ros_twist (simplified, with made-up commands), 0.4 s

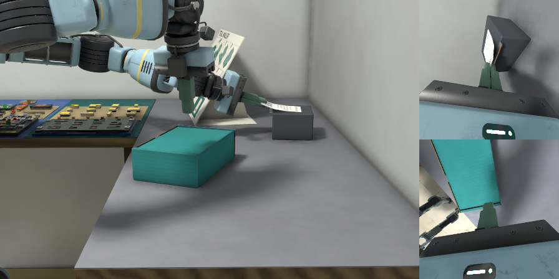R 645 -105 164, 6 16 -99, 92 -39 0, 0. L 848 295 95, 93 20 -32, -34 5 -94, 0. Base. Camera 652 -1199 383, 3 97 -26, 100 -4 0

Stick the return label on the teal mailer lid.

right_twist: {linear: {x: 0.000, y: 0.000, z: 0.000}, angular: {x: 0.00, y: 0.00, z: 0.00}}
right_gripper: {position: 0.000}
left_twist: {linear: {x: -0.097, y: -0.105, z: 0.100}, angular: {x: 0.00, y: 0.00, z: -0.10}}
left_gripper: {position: 0.000}
cmd_vel: {linear: {x: 0.000, y: 0.000}, angular: {z: 0.000}}
